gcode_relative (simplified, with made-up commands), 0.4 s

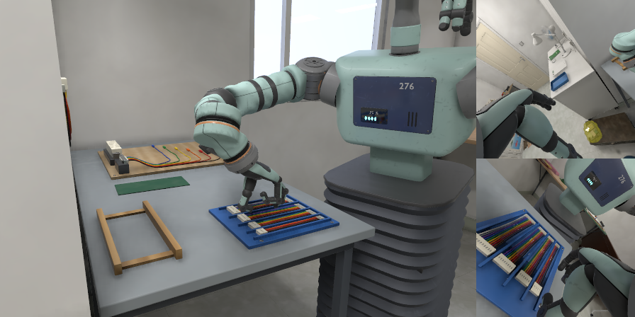R 485 -96 58, 0 0 -100, -91 42 0, 28, tips 13 11 90, 13 68 91, 6 37 62. L 428 179 386, 0 0 -100, -100 0 0, 81, tips 13 10 103, 18 -89 104, 3 -90 105. Base. Camera 980 292 330, -71 -65 -25, -68 74 0

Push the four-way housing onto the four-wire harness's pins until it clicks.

T1 G91 G1 X-27.7 Y16.8 Z55.3 A0.1 B0.1 C-12.5 S28.5
